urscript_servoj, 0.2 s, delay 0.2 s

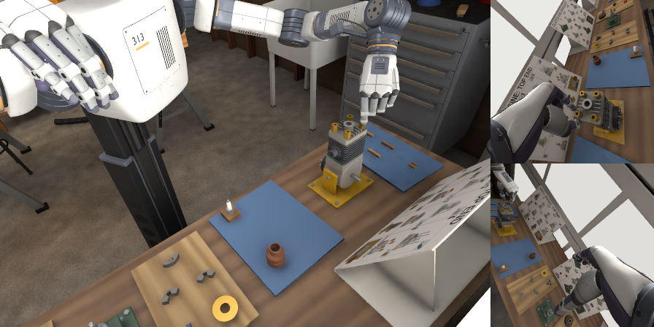R joints 51 117 2 129 -59 86 -145, 292 -343 495, 0 0 -100, 100 0 0, 96, tips 15 -12 123, 21 106 124, 4 106 125, -13 107 122, -28 104 102. L joints 69 26 -52 74 87 -84 -42, 618 89 228, 0 1 -100, -13 99 1, 9, tips 15 -30 124, 16 -63 126, 7 -45 62, -10 -43 56, -22 -41 51. Torso joints 801. Base. Camera 659 -577 668, -37 65 -67, 91 41 -10
servoj([0.8854, 2.0414, 0.0330, 2.2464, -1.0352, 1.5012, -2.5334]) # right
rq_move(0) # right
set_thumb([0.015, -0.012, 0.123]) # right
set_index([0.021, 0.106, 0.124]) # right
set_middle([0.004, 0.106, 0.125]) # right
set_ring([-0.013, 0.107, 0.122]) # right
set_little([-0.028, 0.104, 0.102]) # right
servoj([1.2052, 0.4467, -0.9014, 1.2909, 1.5251, -1.4692, -0.7394]) # left
rq_move(232) # left
set_thumb([0.015, -0.030, 0.124]) # left
set_index([0.016, -0.063, 0.126]) # left
set_middle([0.007, -0.045, 0.062]) # left
set_ring([-0.010, -0.043, 0.056]) # left
set_little([-0.022, -0.041, 0.051]) # left
set_torso([0.801])
set_base([0.000, 0.000, 0.0000])

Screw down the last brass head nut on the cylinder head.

servoj([0.8824, 2.0427, 0.0353, 2.2463, -1.0353, 1.5006, -2.5334]) # right
servoj([1.1471, 0.5381, -0.9656, 1.6674, 0.9817, -1.3661, 0.3713]) # left
rq_move(230) # left
set_thumb([0.016, -0.030, 0.124]) # left
set_index([0.016, -0.064, 0.126]) # left
set_middle([0.007, -0.044, 0.069]) # left
set_ring([-0.010, -0.042, 0.063]) # left
set_little([-0.022, -0.040, 0.056]) # left
set_base([0.000, 0.000, -0.0003])
